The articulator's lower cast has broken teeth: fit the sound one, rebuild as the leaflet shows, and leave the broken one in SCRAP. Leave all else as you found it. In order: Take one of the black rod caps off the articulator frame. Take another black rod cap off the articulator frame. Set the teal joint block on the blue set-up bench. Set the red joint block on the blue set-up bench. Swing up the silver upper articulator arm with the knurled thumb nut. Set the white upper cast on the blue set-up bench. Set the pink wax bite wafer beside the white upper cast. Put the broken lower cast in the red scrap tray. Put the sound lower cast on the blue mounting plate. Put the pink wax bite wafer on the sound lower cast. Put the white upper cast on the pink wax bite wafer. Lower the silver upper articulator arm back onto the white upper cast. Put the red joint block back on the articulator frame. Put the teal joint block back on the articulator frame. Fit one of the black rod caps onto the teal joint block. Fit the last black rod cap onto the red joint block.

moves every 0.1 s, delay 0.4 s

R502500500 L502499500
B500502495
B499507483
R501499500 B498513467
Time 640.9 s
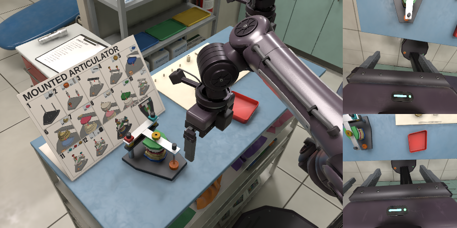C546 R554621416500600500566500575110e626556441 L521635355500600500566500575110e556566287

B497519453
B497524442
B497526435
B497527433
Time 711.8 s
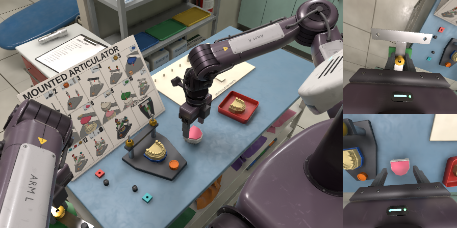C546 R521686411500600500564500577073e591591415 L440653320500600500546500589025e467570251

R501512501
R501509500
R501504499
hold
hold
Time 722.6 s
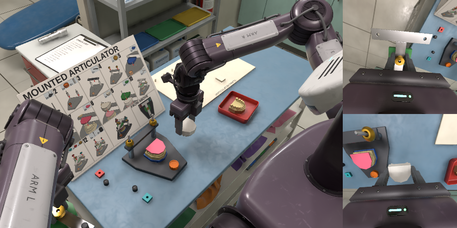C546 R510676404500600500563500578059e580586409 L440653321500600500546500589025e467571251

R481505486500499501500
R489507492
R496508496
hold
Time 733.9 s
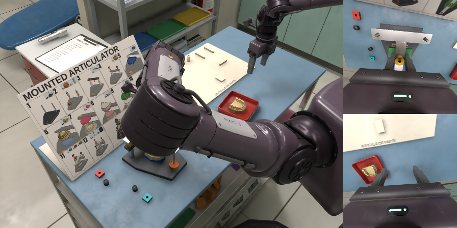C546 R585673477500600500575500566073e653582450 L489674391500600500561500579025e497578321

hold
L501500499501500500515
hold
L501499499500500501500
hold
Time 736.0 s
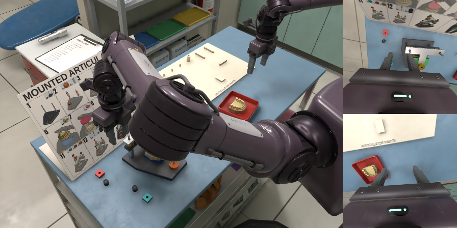C546 R585673477500600500575500566073e653582450 L460664380500600500561499579040e500575317

L490538495
L497533498
L501525499e493510508
L502517499
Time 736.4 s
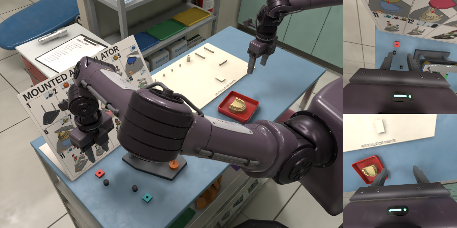C546 R585673477500600500575500566073e653582450 L448679375500600500562500578040e494583320

L502509500
hold
hold
hold
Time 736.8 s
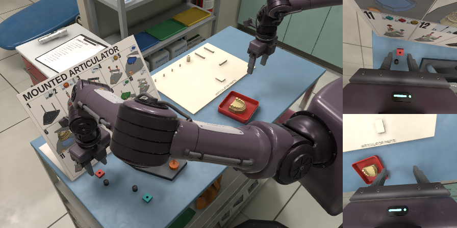C546 R585673477500600500575500566073e653582450 L446692374500600500562500578040e491588322

L503506499
L503512499500499499500
L502513499
L502509499
L502504499
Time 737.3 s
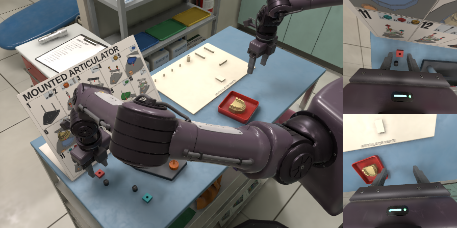C546 R585673477500600500575500566073e653582450 L446693374500600500562500578040e490589322

hold
hold
hold
L501499499500500501460
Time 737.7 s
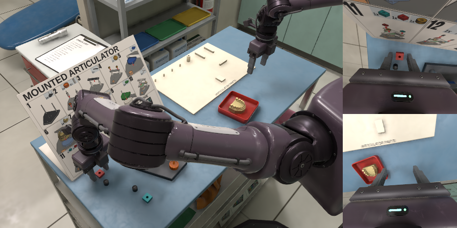C546 R585673477500600500575500566073e653582450 L447698374501600500561499579040e489591323

hold
L502499499500500500500
hold
hold
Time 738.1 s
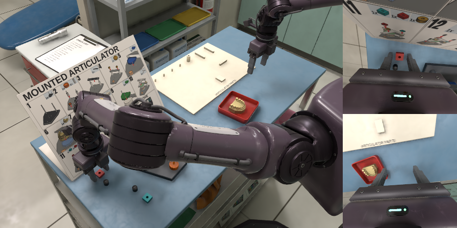C546 R585673477500600500575500566073e653582450 L447698374500600500561500579040e489591323

hold
L501497499
L501490499
L502482500500500501500
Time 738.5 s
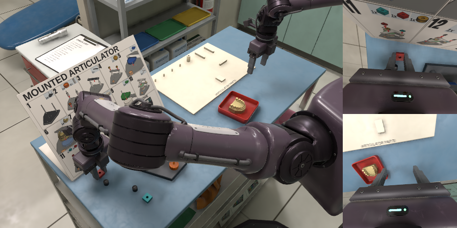C546 R585673477500600500575500566073e653582450 L447699374500600500561500579021e489591323

L504471501
L507463502
L512457504
L516456508e512478503
L522458512
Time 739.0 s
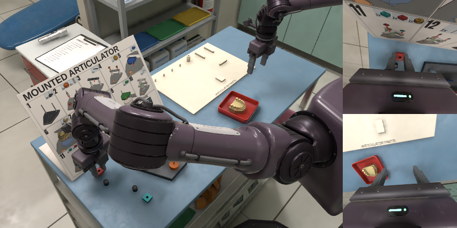C546 R585673477500600500575500566073e653582450 L447693374500600500561500579021e491588321

L527463515
L530471518
L531478519
L529489516
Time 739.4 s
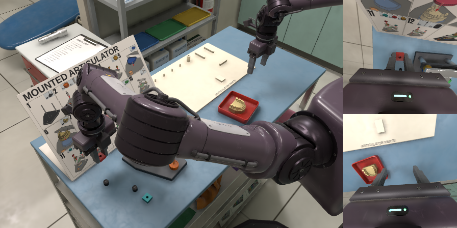C546 R585673477500600500575500566073e653582450 L452675378499600500561500579021e496579319

L524499513
L515505508
L507507504
L504504501
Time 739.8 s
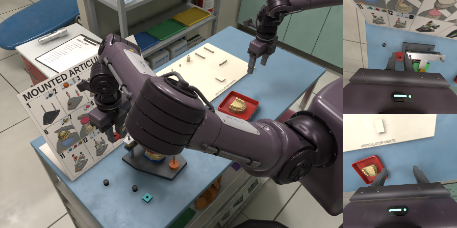C546 R585673477500600500575500566073e653582450 L465663386499600500561501579021e499575320

hold
L502499499
hold
hold
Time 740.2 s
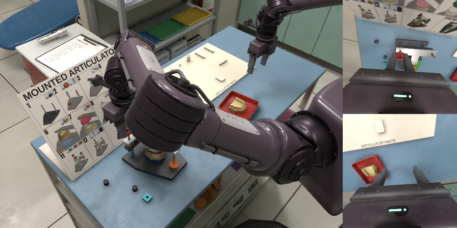C546 R585673477500600500575500566073e653582450 L470666389500600500561500579021e498576321

L501501498
L501503498
L501504498
L501504499
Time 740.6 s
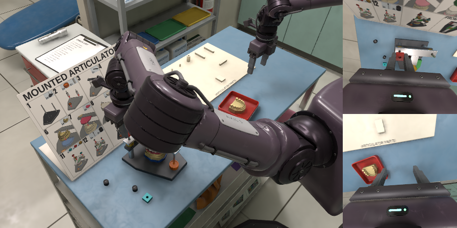C546 R585673477500600500575500566073e653582450 L471666389500600500561500579021e498576321

L502504499
L502504499
L502504499
L502504499
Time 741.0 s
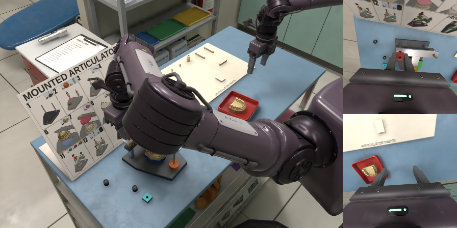C546 R585673477500600500575500566073e653582450 L470668388500600500561500579021e498577321

L502504499
L502504499
L502504499
L502504499499500499500
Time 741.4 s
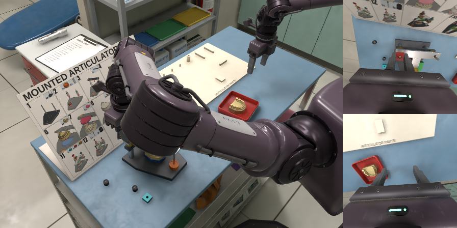C546 R585673477500600500575500566073e653582450 L470670388500600500561500579021e497578321

hold
L502500499500500500500
hold
hold
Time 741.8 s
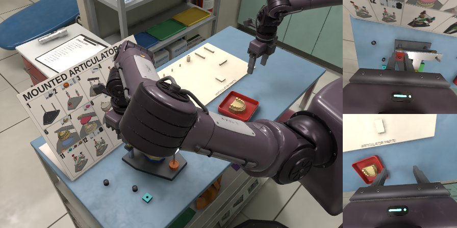C546 R585673477500600500575500566073e653582450 L470672388500600500562500579021e496579321

L502499499500500500519
hold
hold
hold
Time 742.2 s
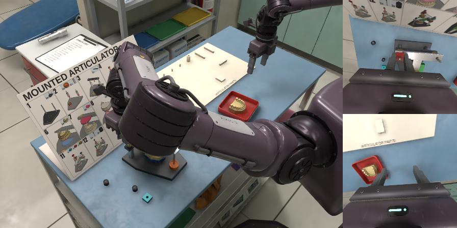C546 R585673477500600500575500566073e653582450 L470673388500600500562500579021e496579321

hold
hold
L501493499
L501483499
L503480494e508490498
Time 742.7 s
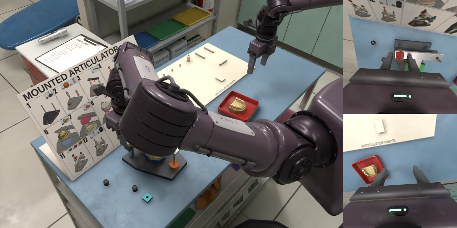C546 R585673477500600500575500566073e653582450 L471673388500600500562500579040e496579321

L507484485
L512494473
L516506462e513499470
L519516456e517498468
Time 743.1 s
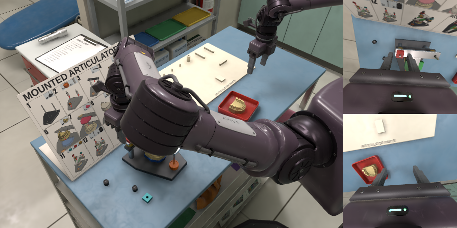C546 R585673477500600500575500566073e653582450 L471667387500600500561500579040e498576320

L520521456e516503469
L519527460e512510472
L516532464e509510478
L513533471
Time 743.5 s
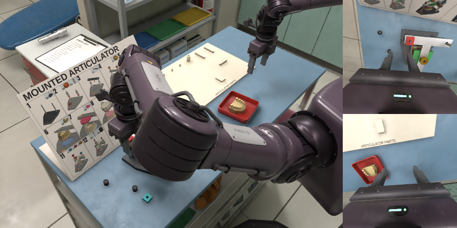C546 R585672477500600500575500566073e653582450 L477669372500600500562500579040e504576305

L510531480
L507525488
L504518494
L502511497
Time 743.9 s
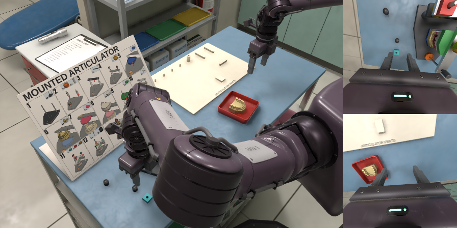C546 R585673477500600500575500566073e653582450 L483683357500600500562500579040e509579295

hold
hold
hold
hold
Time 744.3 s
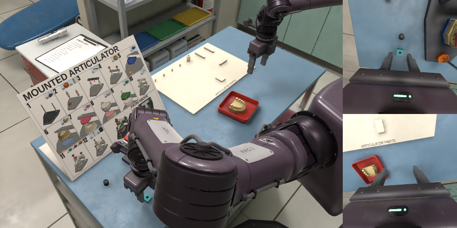C546 R585673477500600500575500566073e653582450 L484692353500600500562500579040e508581295

L501506501
L501513501500501500500
L501514500
L501510500
L501505500
